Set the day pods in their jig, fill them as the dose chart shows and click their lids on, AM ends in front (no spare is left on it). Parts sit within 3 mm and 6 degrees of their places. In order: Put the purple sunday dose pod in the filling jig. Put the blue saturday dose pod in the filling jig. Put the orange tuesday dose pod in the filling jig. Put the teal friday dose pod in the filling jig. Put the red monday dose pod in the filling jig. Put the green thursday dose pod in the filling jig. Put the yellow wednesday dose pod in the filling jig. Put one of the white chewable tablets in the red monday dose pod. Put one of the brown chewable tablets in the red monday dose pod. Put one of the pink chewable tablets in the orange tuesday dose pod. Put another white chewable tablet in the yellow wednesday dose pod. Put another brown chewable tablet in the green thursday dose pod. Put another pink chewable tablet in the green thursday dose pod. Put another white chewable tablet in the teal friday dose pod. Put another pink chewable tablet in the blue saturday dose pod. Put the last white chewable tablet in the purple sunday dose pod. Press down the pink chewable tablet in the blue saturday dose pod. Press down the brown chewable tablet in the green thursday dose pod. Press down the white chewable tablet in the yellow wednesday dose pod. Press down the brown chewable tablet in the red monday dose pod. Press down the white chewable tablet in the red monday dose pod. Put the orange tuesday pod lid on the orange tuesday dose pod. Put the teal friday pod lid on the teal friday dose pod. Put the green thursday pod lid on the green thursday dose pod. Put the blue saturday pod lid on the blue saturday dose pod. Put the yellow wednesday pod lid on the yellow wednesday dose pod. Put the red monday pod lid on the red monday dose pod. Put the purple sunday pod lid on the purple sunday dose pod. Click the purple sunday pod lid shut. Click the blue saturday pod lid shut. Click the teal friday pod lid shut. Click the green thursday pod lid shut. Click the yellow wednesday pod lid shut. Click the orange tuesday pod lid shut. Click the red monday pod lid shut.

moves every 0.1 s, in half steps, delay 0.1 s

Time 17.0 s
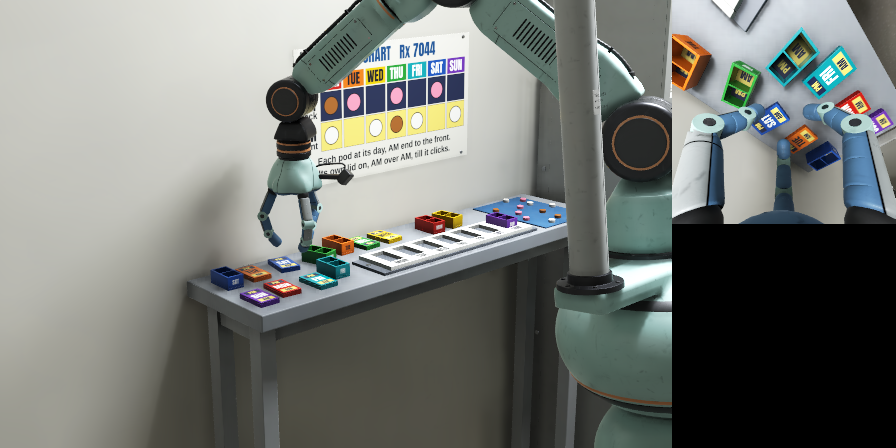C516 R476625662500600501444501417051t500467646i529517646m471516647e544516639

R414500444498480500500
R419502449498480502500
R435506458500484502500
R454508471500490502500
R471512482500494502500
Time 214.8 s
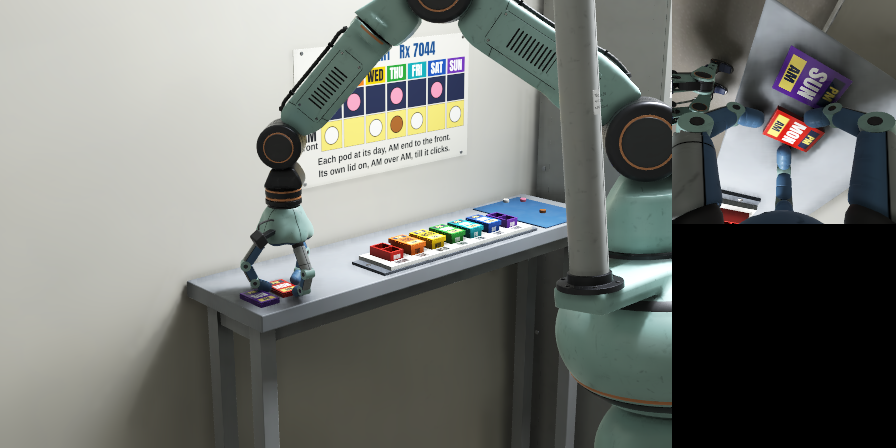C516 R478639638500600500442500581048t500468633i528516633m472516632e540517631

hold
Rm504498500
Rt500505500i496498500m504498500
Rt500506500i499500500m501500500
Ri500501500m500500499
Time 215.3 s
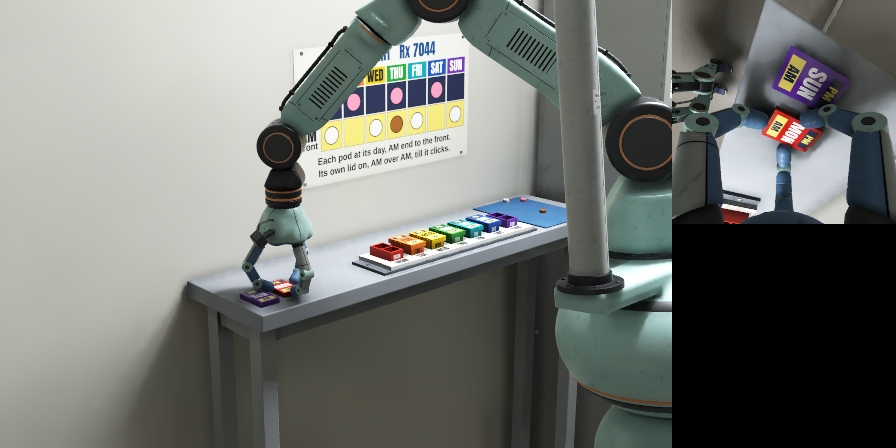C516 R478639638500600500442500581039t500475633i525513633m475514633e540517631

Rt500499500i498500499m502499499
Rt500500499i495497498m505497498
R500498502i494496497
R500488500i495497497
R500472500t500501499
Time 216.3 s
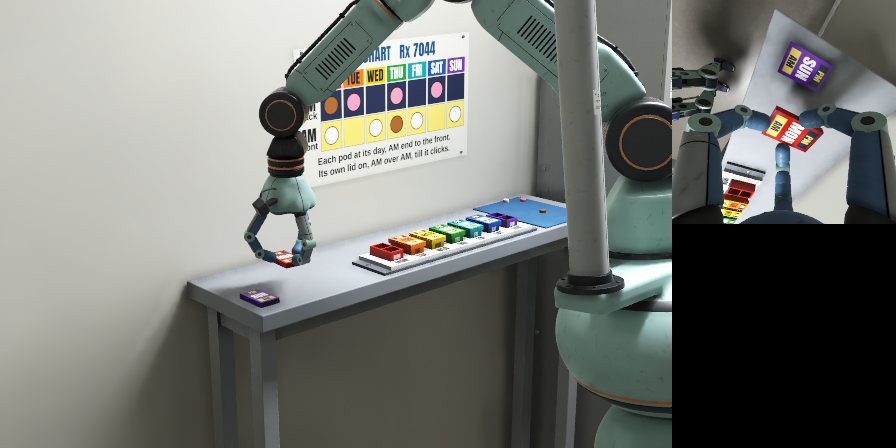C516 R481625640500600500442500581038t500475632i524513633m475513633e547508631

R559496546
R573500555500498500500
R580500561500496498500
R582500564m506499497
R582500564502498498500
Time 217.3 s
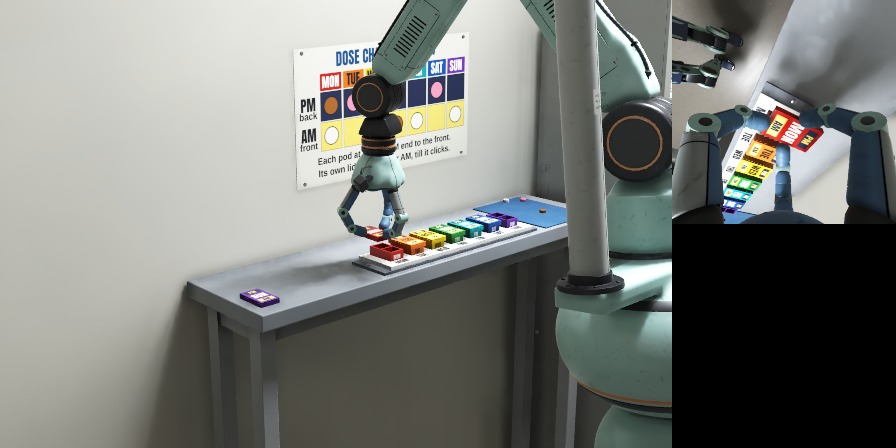C516 R520625670500600500438500578038t500475632i525513633m475513633e569496643

R525510520502498498500
R511508509
hold
Ri494500498
hold
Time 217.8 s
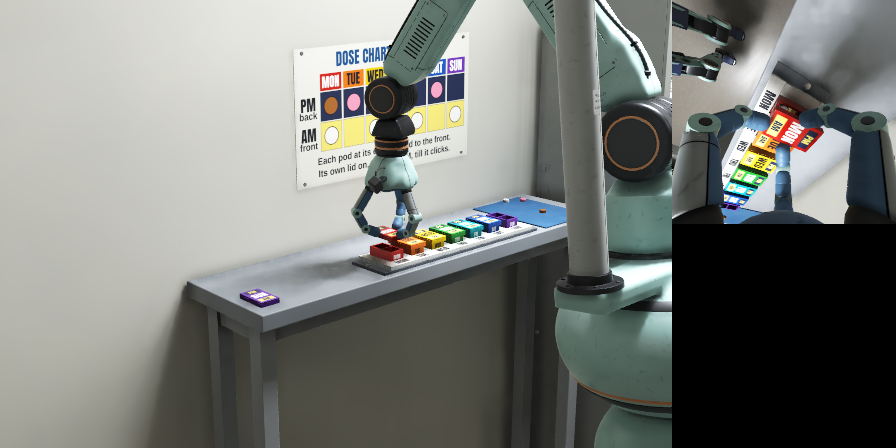C516 R524626672500600501437500578038t500475632i525513633m475513633e570496644

R500500500
hold
hold
R498508500500502500500
R498518500
R498522500i494499498
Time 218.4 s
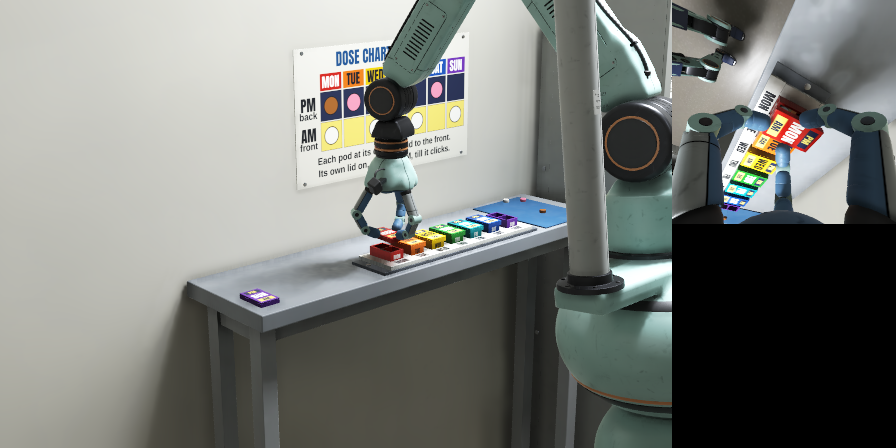C516 R523628672500600501438500578038t500475632i524513633m475513633e568497645

R498522500
R500518500
R500512500
R500506500500502502500
hold
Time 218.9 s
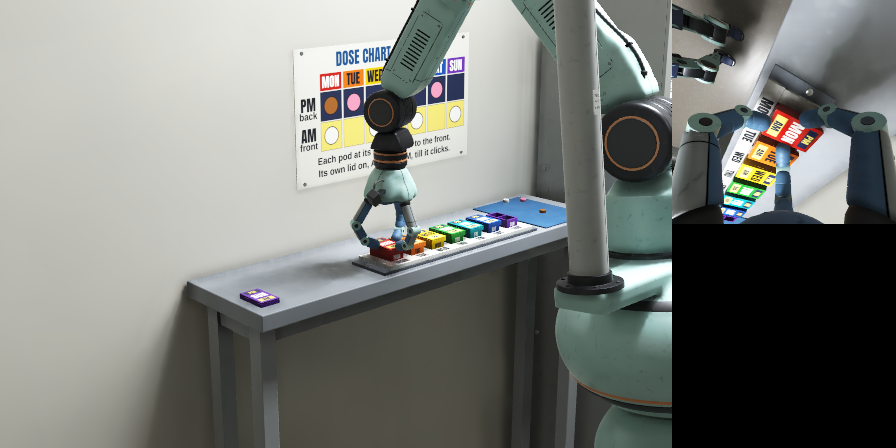C516 R523632672500600501438499579038t500475632i524513633m475513633e566499646

R500500500500500500500
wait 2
Ri497499499m503500499
Ri499500500m501500500
Rt500498500i502501500m498501500
Rt500496500i503502500m497502500
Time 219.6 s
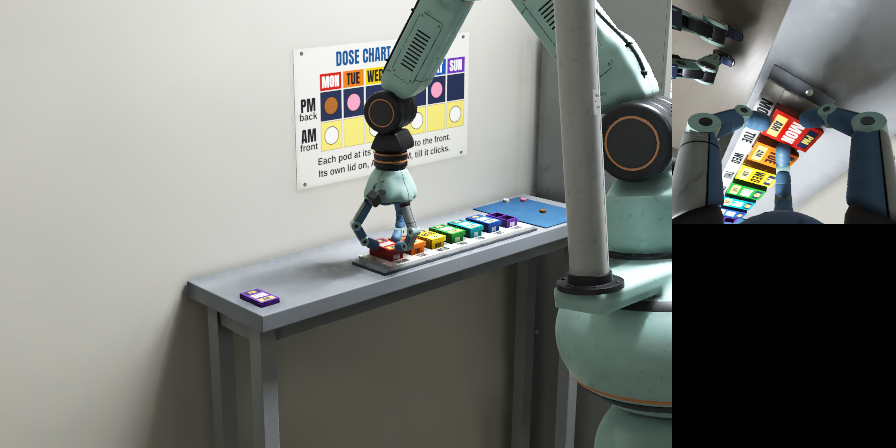C516 R523632672500600501438499579038t500475632i525513633m475513633e566499646

hold
Rt500497501m499501500
Rt500498501i500501500
hold
Rt500499500i499500499
Rt500499500
Rm501501500
hold
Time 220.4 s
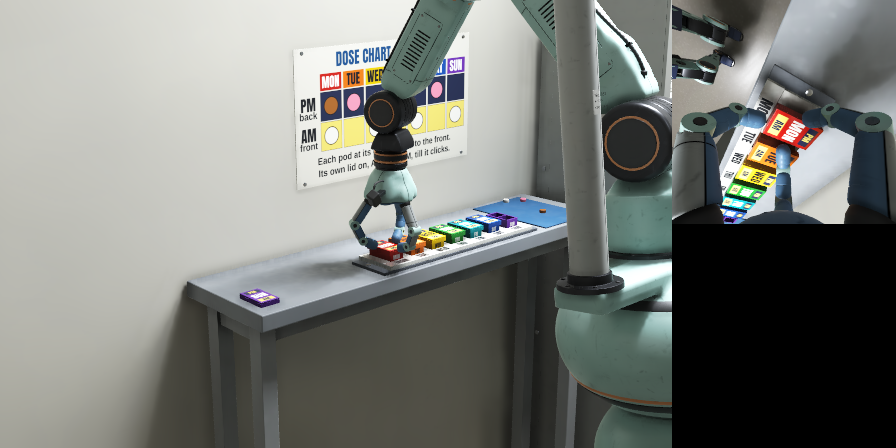C516 R523632672500600501438499579045t500470633i526515632m473515633e566499646

hold
R496486498t500498500i501501500m499501500
R490474493
R475478478
R458488463
R437494448
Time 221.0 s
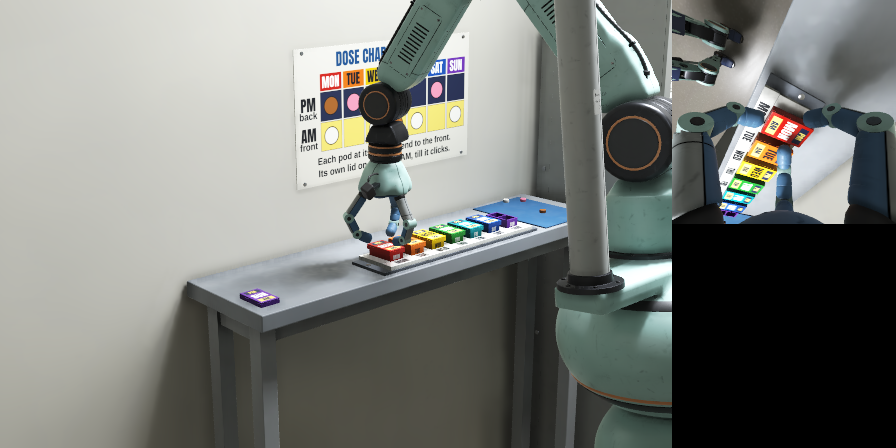C516 R518628668500600501438499579048t500468633i527516632m472516633e566498643

R422498437498498500500
R416500430
R415502428
R415500428
R415500426
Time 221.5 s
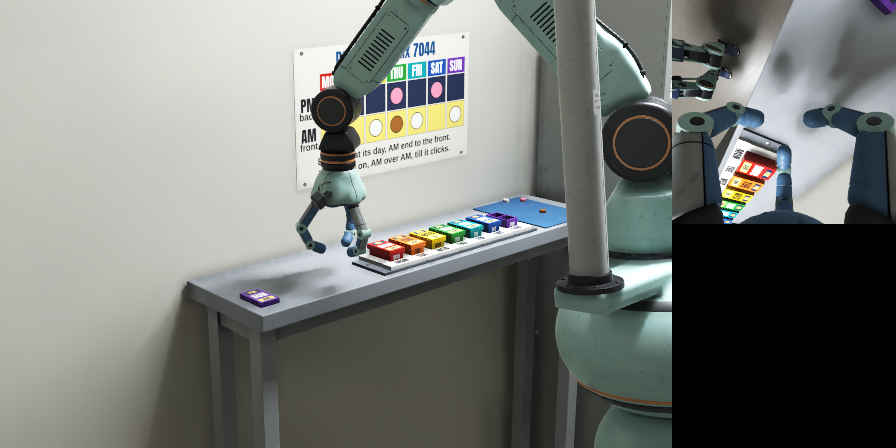C516 R496628650501600500438500578048t500468633i527516632m472516633e554503635

R415500428
R416500430
R420500433498498502500
R428502439
R443510452
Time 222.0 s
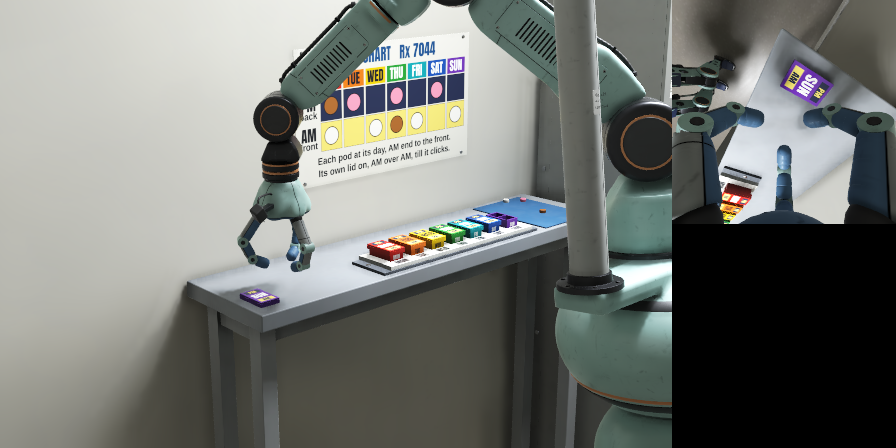C516 R473628631501600500437500578048t500468633i527516632m472516633e542513626

R462518467
R481520485
R494518494
R500512498
hold
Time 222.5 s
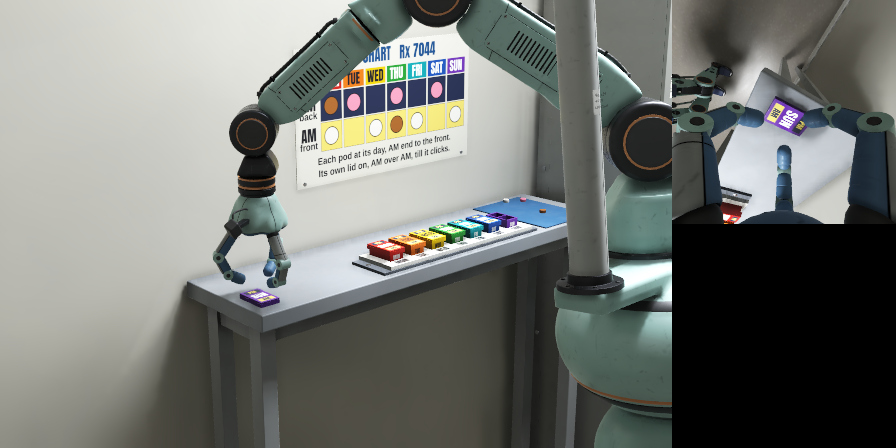C516 R468632627500600500437500578048t500468633i527516632m472516633e538518624

hold
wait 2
R502506502
R506514502
R506524500
R502530500
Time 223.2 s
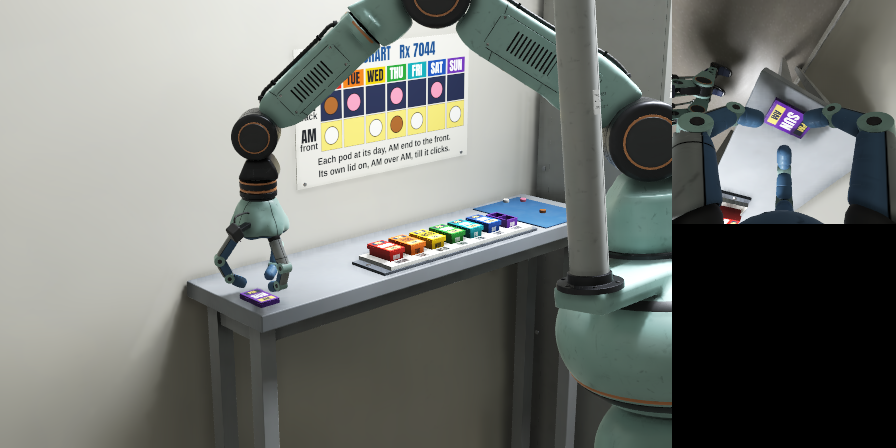C516 R469634627500600500437500578048t500468633i527516632m472516633e537519625

R498526500
R498518500
hold
hold
R500500500t500505500i496498500m504497500
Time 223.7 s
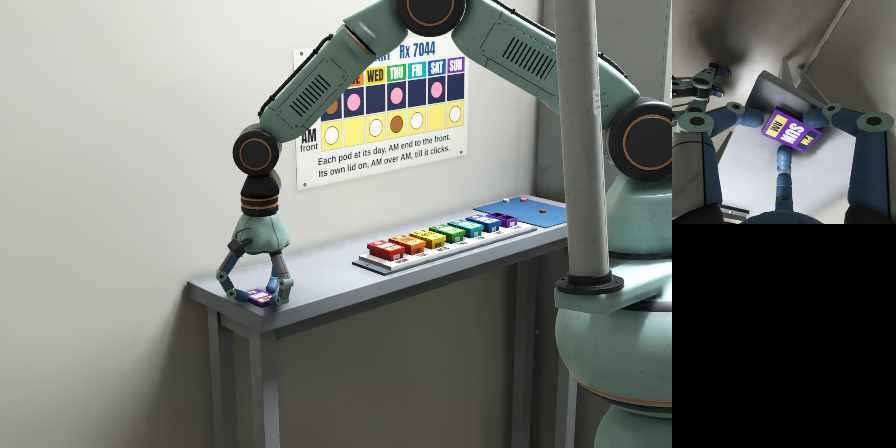C516 R469639627500600500437500578048t500468633i527516632m472516633e536522625

hold
Rt500504500i496498500m504497500
Rt500506500i496498500m505497500
Rt500506500i500501500m500501500
Rt500500499i499500499m501500499
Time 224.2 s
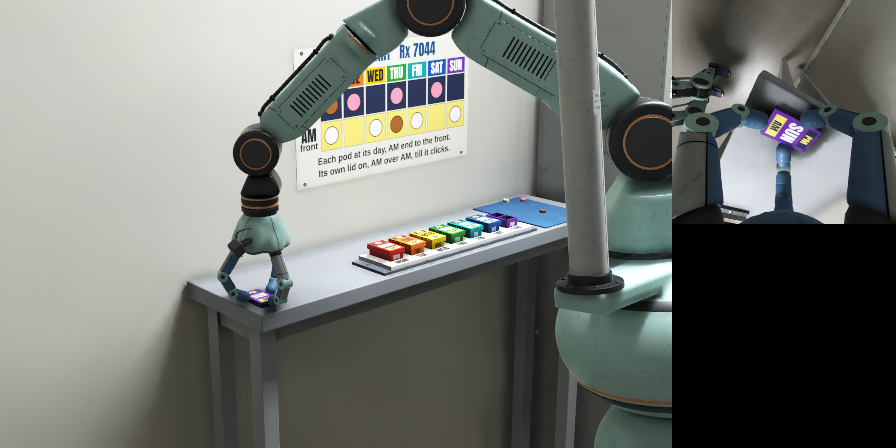C516 R469639627500600500437500578039t500474633i525514633m475514634e536522625

Rt500501498i496497497m505498497
Ri495496497m506497497
R500498500t500502499i495497498m505497498
R500484500m505498498
R500466500i495499498
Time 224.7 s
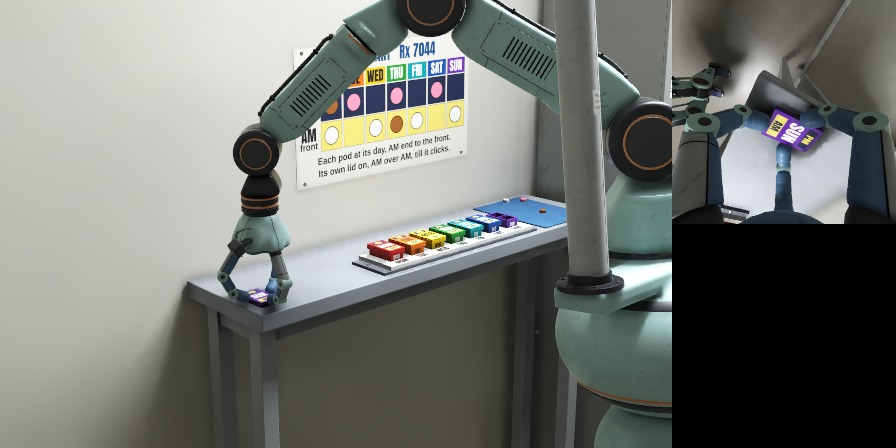C516 R469639627500600500437500578038t500475632i525513632m475513633e536521625

R502444500
R506432504
R517444513
R532468528
R551488545
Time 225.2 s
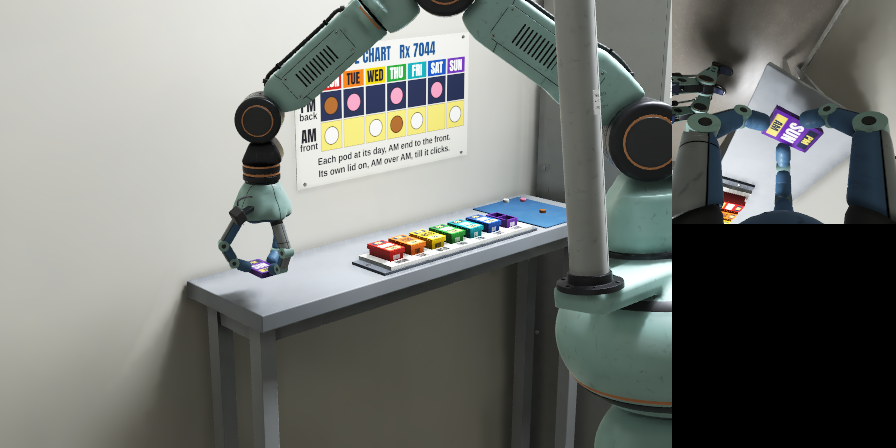C516 R471625629500600500437500577038t500475632i525513632m475513633e543512626

R566496559
R578498567
R582500570
R583500572502500498500
R583500572i495500498
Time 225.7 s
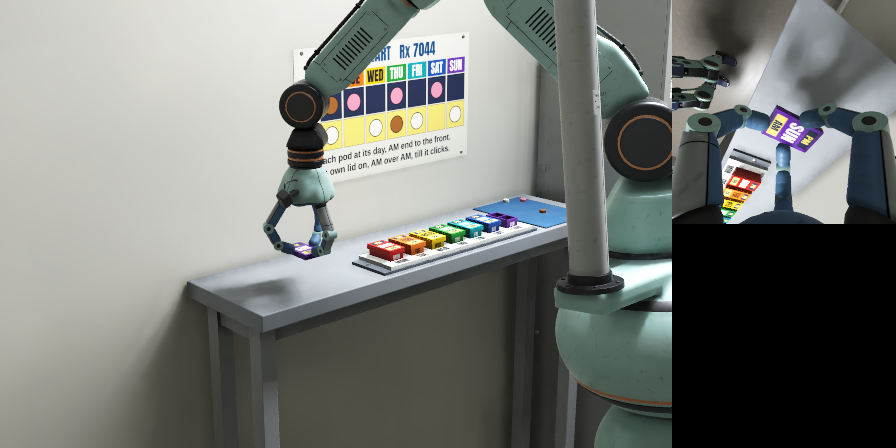C516 R491624646499600499437500578038t500475632i525513632m475513633e555502634

R583500572
R585500572
R583498572
R583500572
R585500572
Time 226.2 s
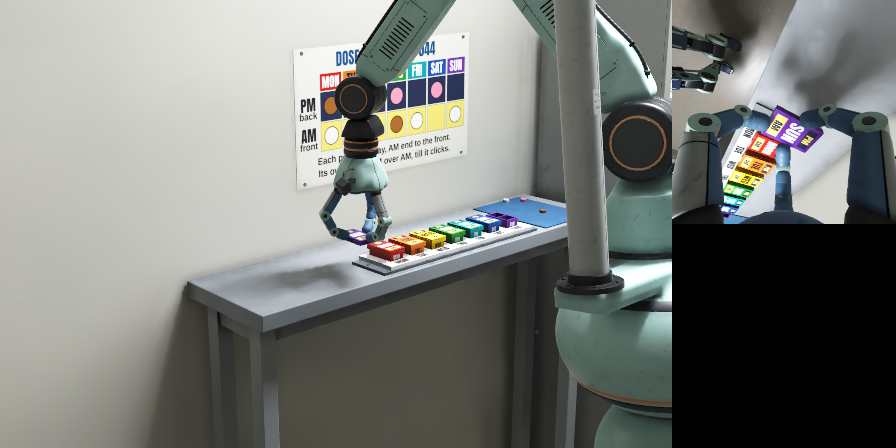C516 R514624665500600500437500577038t500475632i525513632m475513633e568496642

R585500574
R585500574
R585500572
R585498574t500501500
R583500572
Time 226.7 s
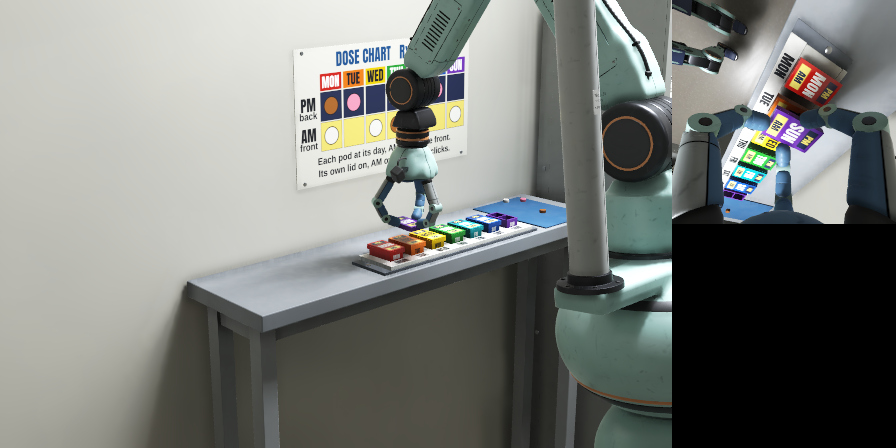C516 R538624684499600500437500577038t500475632i525513632m475513633e578493649

R585500572
R583500572
R583500572
R583500574
R585500574
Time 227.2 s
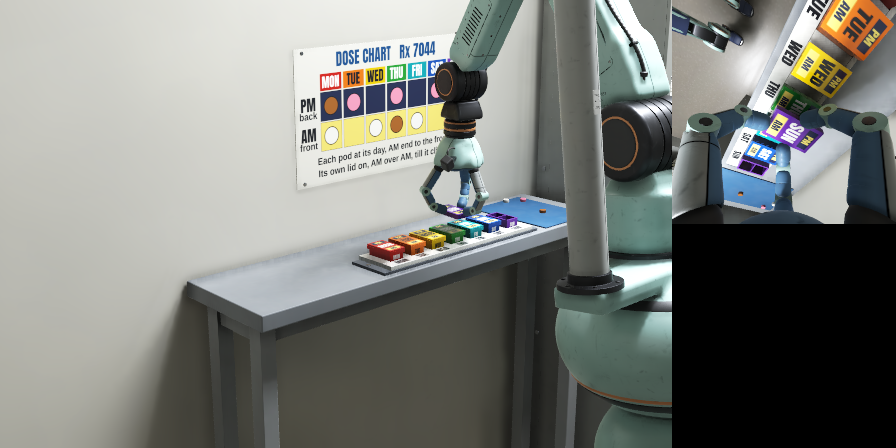C516 R561624704499600500437500577038t500475632i525513632m475513633e588494657

R582502570
R574502561
R561502552
R542508537
R525514522
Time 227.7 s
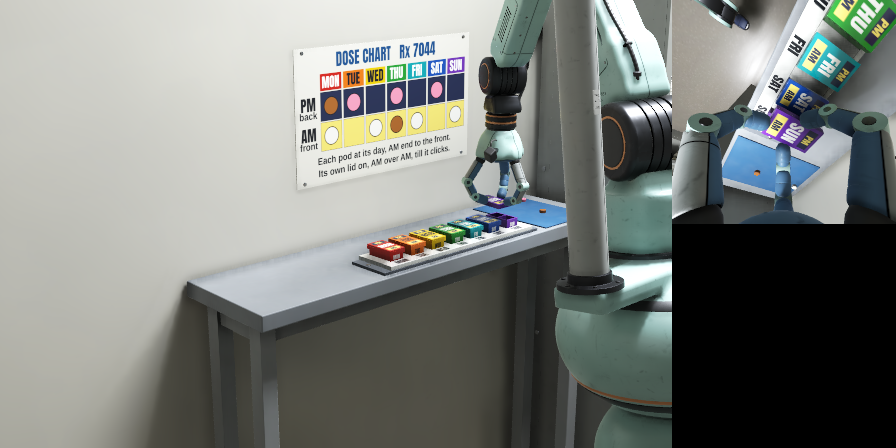C516 R580624720499600500437500577038t500475632i525513632m475513633e594497665

R511510511
hold
Rm506499497
hold
hold
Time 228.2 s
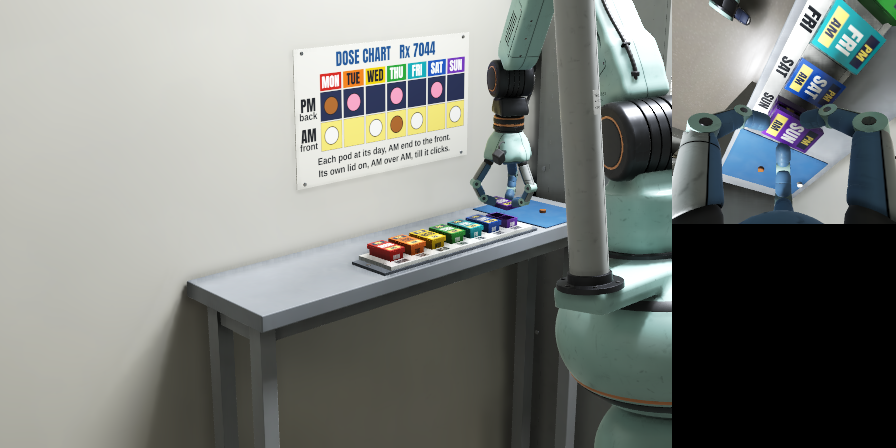C516 R583626722500600500437500578038t500475632i525513632m475513633e595498666

R500506500m506499498
R500512498500498498500
R500516498
R500518500500498500500
R502518500
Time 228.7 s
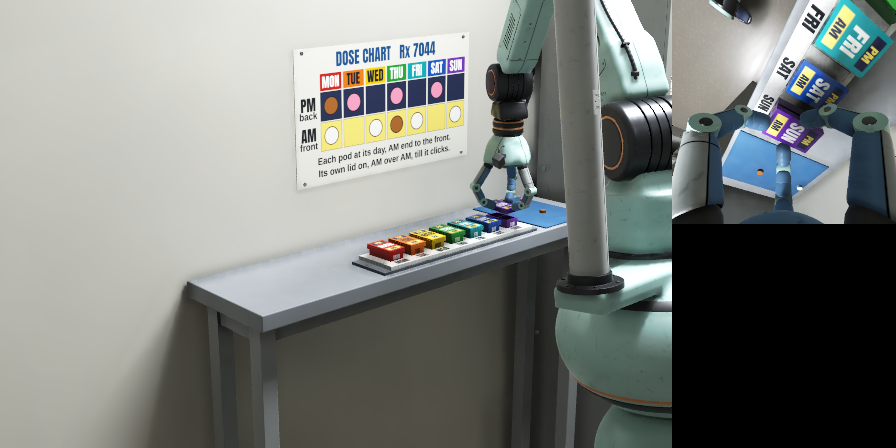C516 R583629722500600500436500577038t500475632i525513632m475513633e594500668

R502516500
R500512500
R498508500
hold
hold
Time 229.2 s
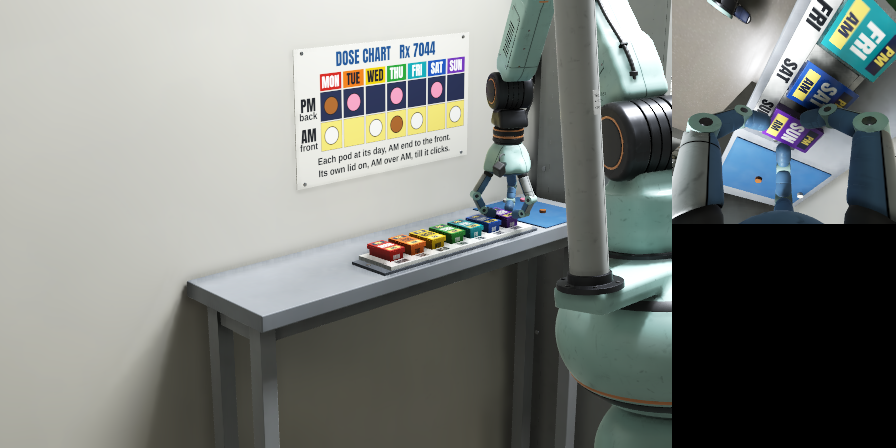C516 R583632722500600500436500577038t500475632i525513632m475513633e594501670

R500500500
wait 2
Ri497500499m503500499
Rt500499500i499500500m501500500
Rt500498500i502501500m498501500
Rt500497500i503502500m497502500
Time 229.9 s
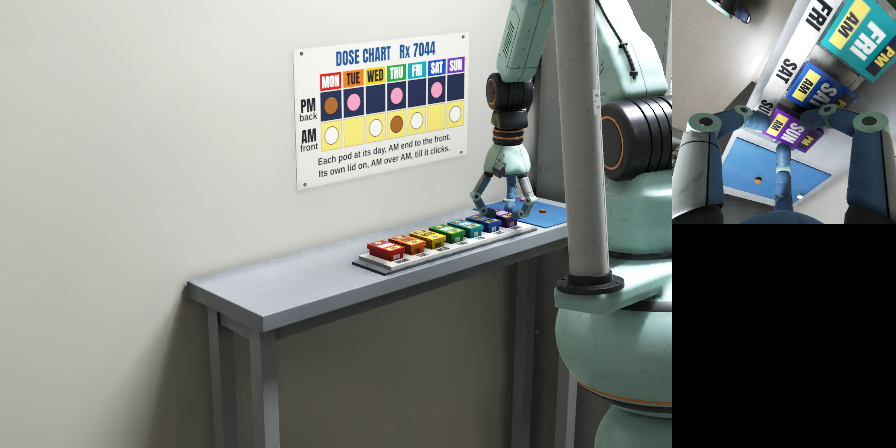C516 R583632722500600500436500577039t500475632i525514633m475514633e594501670

hold
Rt500497500i501501500m499501500
Rt500497500
Ri499500500
hold
hold
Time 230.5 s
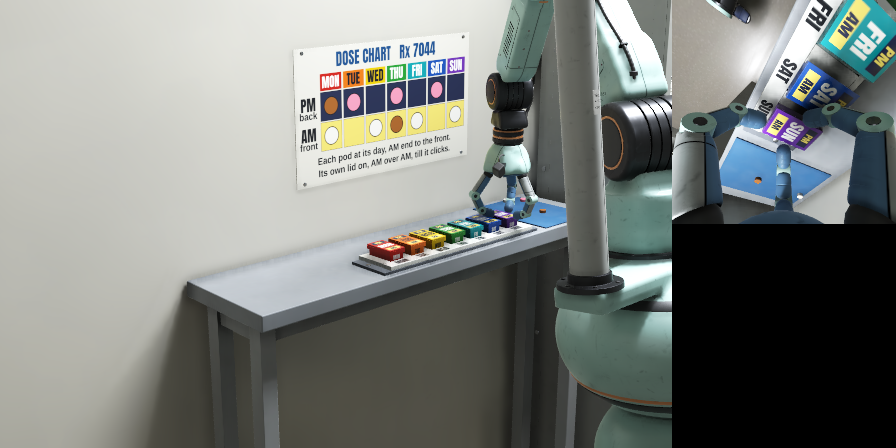C516 R583632722500600500436500577045t500470632i527515633m473515633e594501670

R500490500
R500482500t500506500i496498500m505498499
R500484500
R500494502i496498500m505498500
R498498504t500504500i496498500m504498500
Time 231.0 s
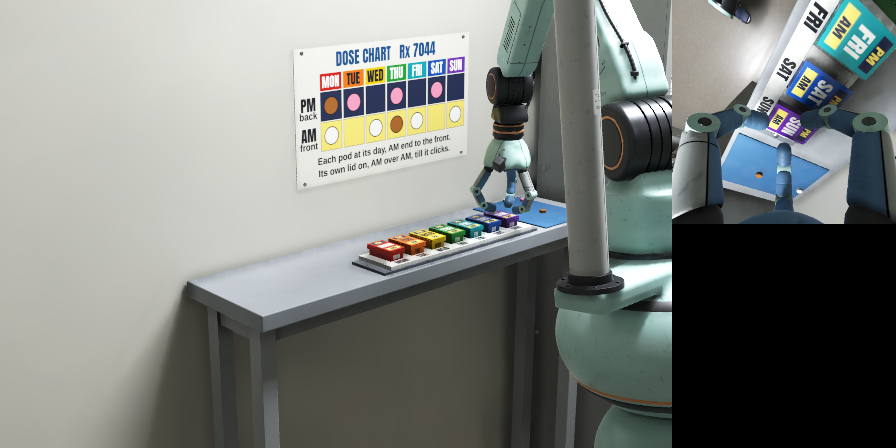C516 R583629722500600500436500577037t500475632i524514632m477514632e594500668

R496500504i496498500m504498500
R496502504i496498500m504497500
R496502504t500502500i496498500m504497500
R498502506t500503500i496497500m504497500
R498500506t500503500i496497500m504498500
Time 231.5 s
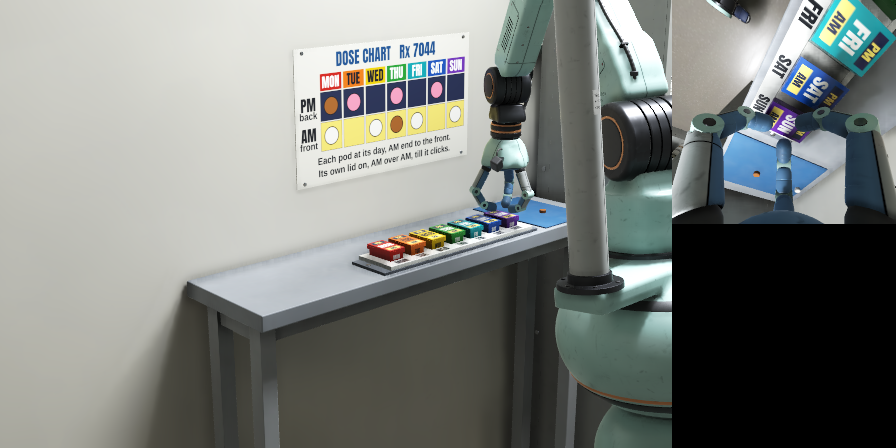C516 R582630723500600500436500577025t500479632i518510633m482510633e594501669

R498500504t500503500i496497500m504498500
R496502504t500504500i496498500m504498500
R498508502i496498500m504498500
R500514500t500504500i496498500m504498500
R500518500t500504500i496498500m504498500
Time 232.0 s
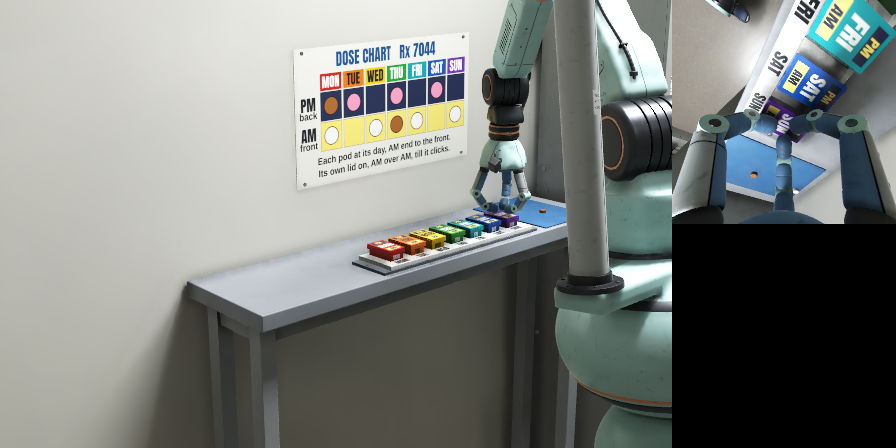C516 R581631724500600500436500577014t500484632i512507633m488507633e593502670

R500520500t500504500i496498500m504497500
R500518500t500504500i496498500m504497500
R500520500t500504501i496498501m504498501
R500520500m503498501
Rt500503501i497499501m503499501
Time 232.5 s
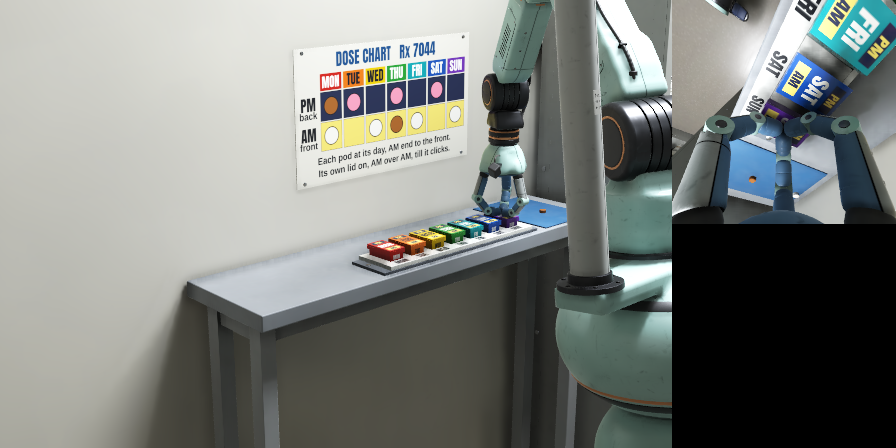C516 R581633724500600501436500577001t500490631i507504631m493503631e593503671

Rt500503501i497499501m503499501
hold
Rt500503501
Rt500503501
R500518498t500504501i496498501m500501501
R500506498i500500501
R498494498t500502499i496498498m504498498
R487488489t500510492i486491488m515491488
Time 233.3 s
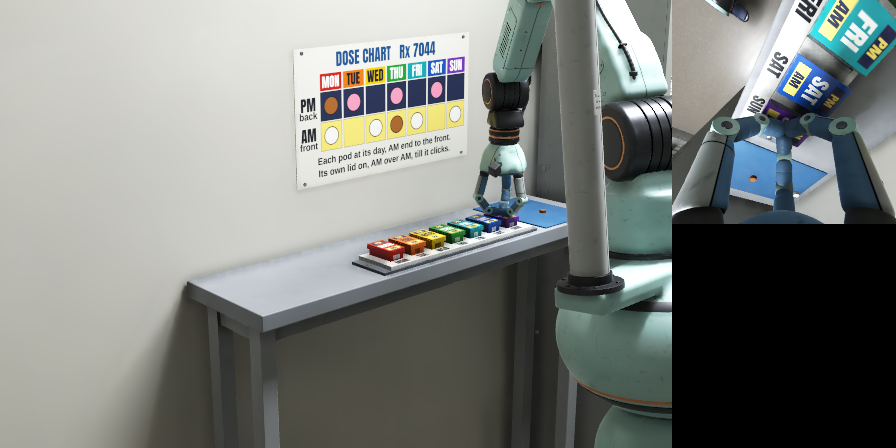C516 R581632724500600500436500577000t500493633i507505633m493505633e593502670

R474486476t500516485i478486477m523486477
R460492465t500519484i476485474m525486474
R454498461i478487476
R468506474t500517485
R487512489500500502500t500517485m523487476
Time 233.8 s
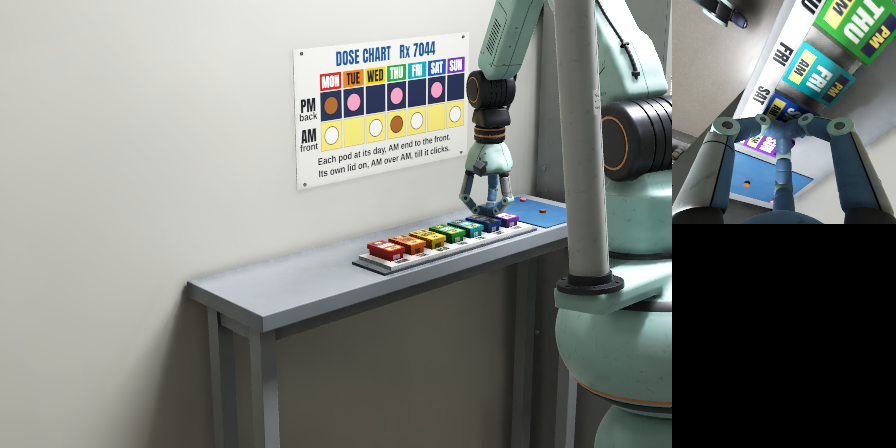C516 R572631716501600500436500577000t500494632i505503631m494503632e589500666

R496516498
R500518498t500514488i481489481m520489481
R500516498t500510492i486492487m515492487
R500520500t500515487i480488479m522489478
Rt500517485i478487476m523488476
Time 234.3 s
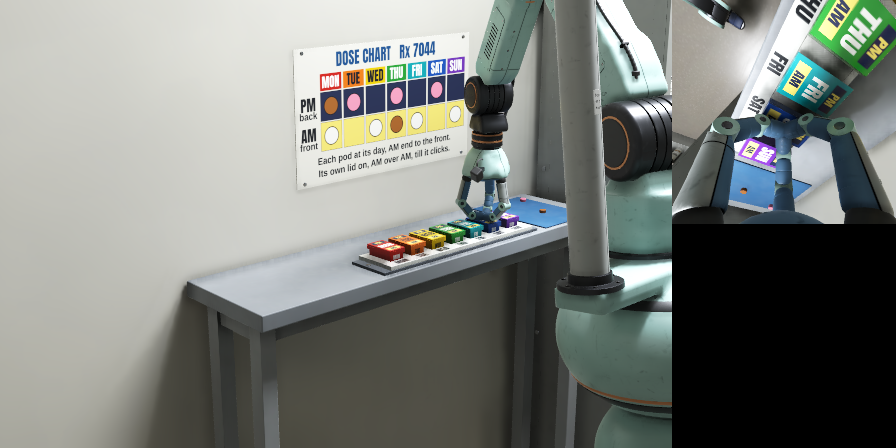C516 R571633716499600501436499577000t500494631i505503631m494503631e588501667

Rt500517486i478487477m523487477
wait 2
R500504498
R498492498
R487486489
R474484476m523487476
R460492465
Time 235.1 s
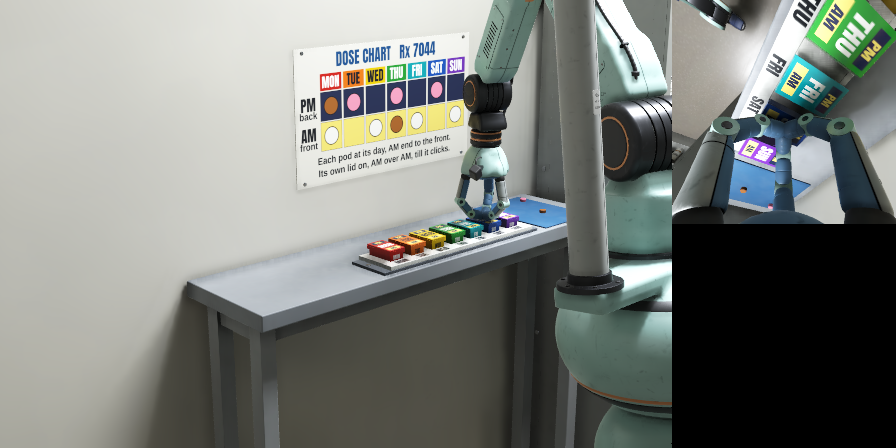C516 R569631714500600500436500577000t500494631i505503631m494503631e588499664

R454498463
R468506474
R485510487
R496516498
R500518500t500514489i481489482m520490482
